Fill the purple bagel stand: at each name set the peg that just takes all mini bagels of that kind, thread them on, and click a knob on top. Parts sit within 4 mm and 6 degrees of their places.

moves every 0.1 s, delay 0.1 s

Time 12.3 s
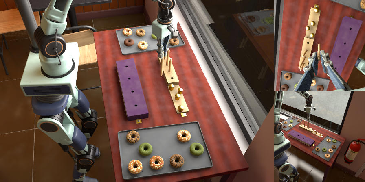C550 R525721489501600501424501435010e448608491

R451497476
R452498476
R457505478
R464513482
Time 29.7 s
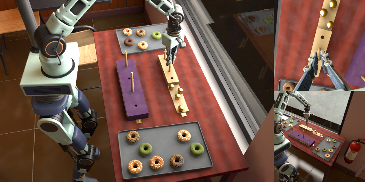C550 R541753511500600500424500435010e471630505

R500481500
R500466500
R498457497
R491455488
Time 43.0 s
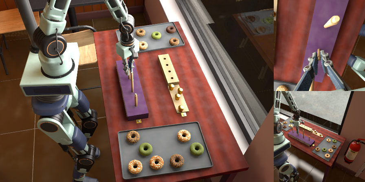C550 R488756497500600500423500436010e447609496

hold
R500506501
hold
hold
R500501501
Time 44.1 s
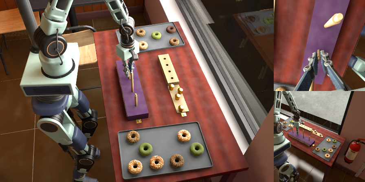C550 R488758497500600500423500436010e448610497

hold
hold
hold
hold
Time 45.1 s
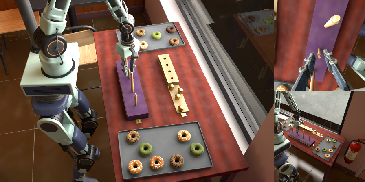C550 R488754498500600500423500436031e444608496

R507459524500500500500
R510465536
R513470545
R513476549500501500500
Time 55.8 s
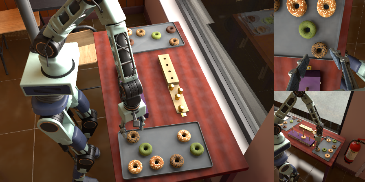C550 R492763414500600500411500454070e467621456

hold
R501505499
R501511497
R501517498e511512495
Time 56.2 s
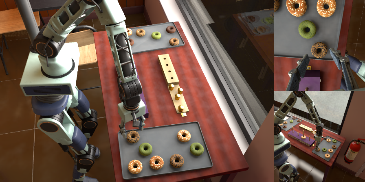C550 R492764413501600500411500454070e467621456

R501519499500501500500e512513494
R501516499
R500512499
R500506500
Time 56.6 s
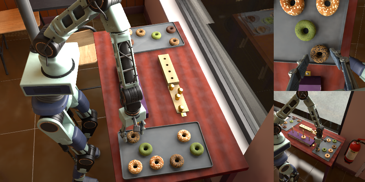C550 R493771413500600500411500455070e472626453

hold
R500500500
R499500500500500500481
hold
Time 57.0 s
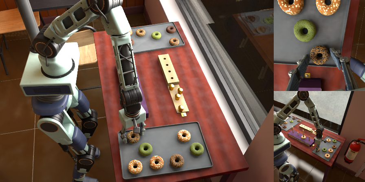C550 R493773413500600500411500454070e472627452

R500500500
hold
hold
hold
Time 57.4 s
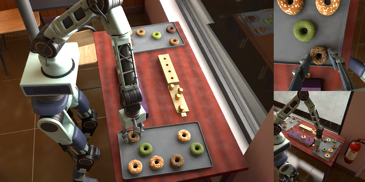C550 R492773413500600500411500454054e472627452

hold
hold
hold
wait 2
R500491500
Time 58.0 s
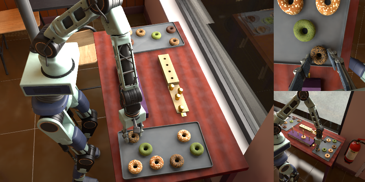C550 R493773413500600500411500454051e472627452

R500481502
R499470511
R498463523
R497462533
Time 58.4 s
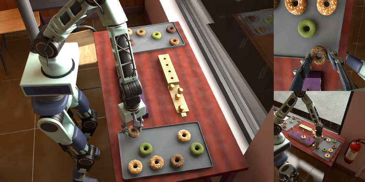C550 R492763416501600500411500454051e468622457

R497463540
R496463543
R496464542
R496465544
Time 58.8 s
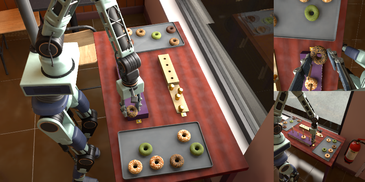C550 R491746433501600500411501454051e455610472

R496467545
R496471546
R496474548
R496476550
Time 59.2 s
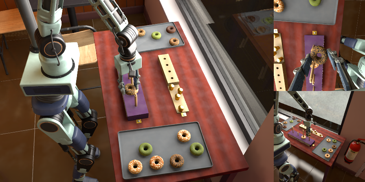C550 R489733453501600500411501454051e435601479

R496480551
R495489553
R495497555
R495502556
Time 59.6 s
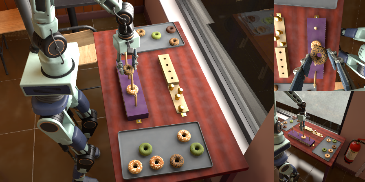C550 R487726476501600499411500454051e421598477

R495505556
R495508556
R495509556
R496509552
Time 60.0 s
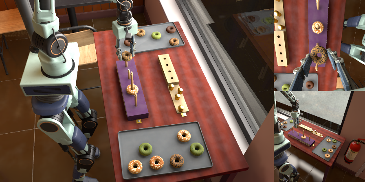C550 R485728500500600499411500454051e422599482

R496508548501500500500
R498508534
R498509520
R500506508
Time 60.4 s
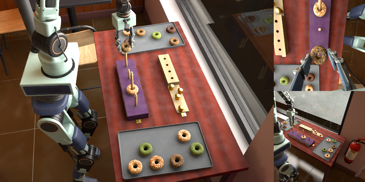C550 R484732518500600499411500454051e426601491

R500502503
hold
hold
R500507499
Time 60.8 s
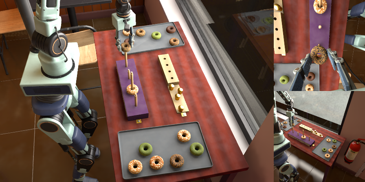C550 R484733520500600500411500454051e427601493

R499515499
R499522499
R500525500
R500530500e517512522
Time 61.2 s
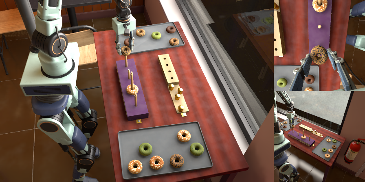C550 R483740519500600500411500454051e430603496

R500536500
R500540500
R500539500
R500529500
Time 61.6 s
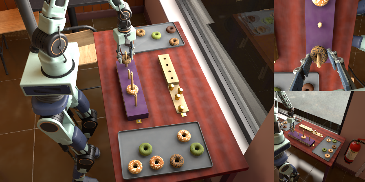C550 R483756519500600500411500454051e440609506

R500519500500500500515
R500509500
hold
hold
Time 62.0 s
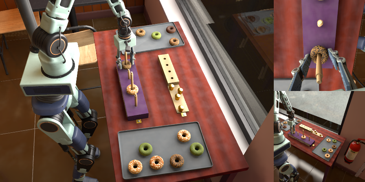C550 R483764519500600500411500454064e447614510

hold
hold
R500500500500500500484
hold
hold
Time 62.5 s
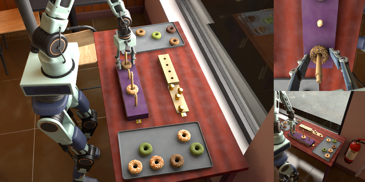C550 R483763519500600500411500454065e447614510

hold
hold
hold
hold
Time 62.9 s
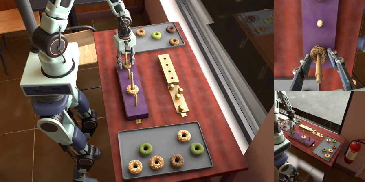C550 R483763519500600500411500454052e447614510

hold
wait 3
R501500502
R501500504500500500515
hold
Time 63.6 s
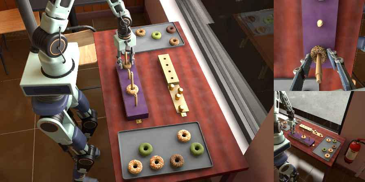C550 R484763520500600500411500454051e447614510

hold
hold
hold
hold
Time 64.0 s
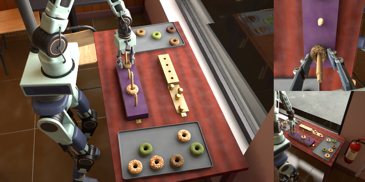C550 R484763520500600500411500454054e447614511

hold
hold
hold
hold
R500492500
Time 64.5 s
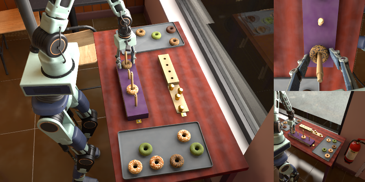C550 R484763520500600500411500454066e447614511

R500482501500500500504
R500470503500499500500
R500463508500498500500
R501472525500494500500
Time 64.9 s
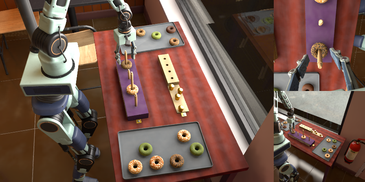C550 R484754521500600500411500454070e441610508

R502488541500489500500
R503500550499487500500
R503506553500487500500
R502509552500487500500
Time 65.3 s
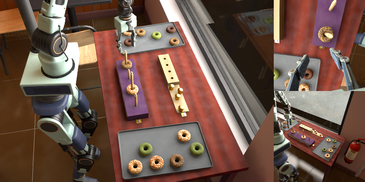C550 R485749539500600499420500441070e436610511

R502511552501487500500
R502512552501487500500
R502513550501487500500
R502517546501489500500
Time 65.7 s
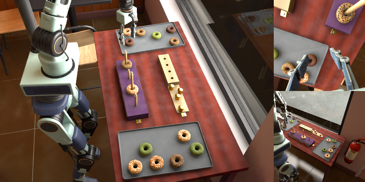C550 R486753562500600499433499426070e439618523

R501520538501493500500
R501519525501496500500
R501515512
R501509503
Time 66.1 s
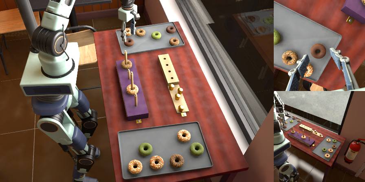C550 R486761576500600499441499420070e442628533

R500503500
hold
hold
R500505500
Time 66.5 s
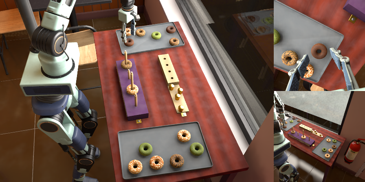C550 R486763576500600500440500420070e443629534

R500511500
R500517500
R500520500
R500518500
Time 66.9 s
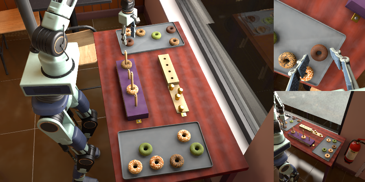C550 R486768576500600500440500420070e444632536

R500512500
R500505500
hold
R500500500
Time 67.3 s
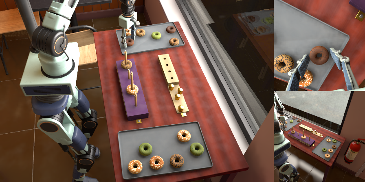C550 R486773576500600500440500420070e446635538

R500500500500500500480
hold
hold
hold
hold
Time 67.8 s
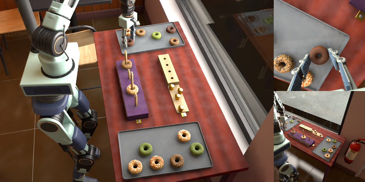C550 R486773576500600500440500420057e446635538

hold
hold
hold
hold
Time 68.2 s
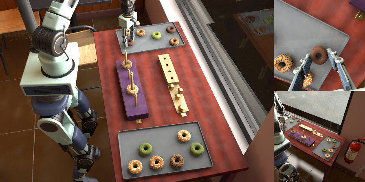C550 R486773576500600500440500420051e446635538

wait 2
R500493500
R500483499
R501470495
R501463488
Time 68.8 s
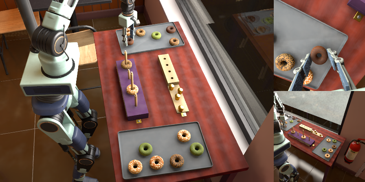C550 R486769576500600500440500420051e445633536

R501463477
R500467465
R501469459
R501471458
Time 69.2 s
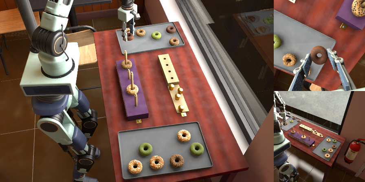C550 R486754566500600500440500420051e441621526

R501471458
R501471457
R501472458
R501473458
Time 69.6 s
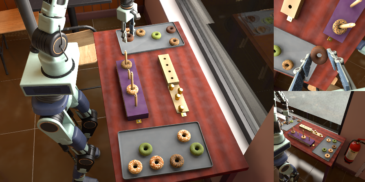C550 R487741548500600501440501420051e436610510

R502476456
R501481454
R501490452
R501499450
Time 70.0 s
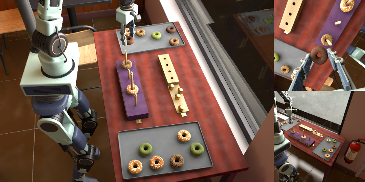C550 R487731528500600501440501420051e430603496

R502510451
R502518454
R501525461
R500528470
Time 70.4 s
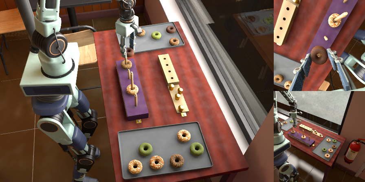C550 R487734507500600500440500420051e430601489

R500524481
R501517490
R500508496
hold
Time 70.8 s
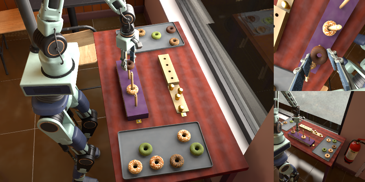C550 R488744498500600500440500420051e437603491

hold
R500500500
R500502500
R500507500
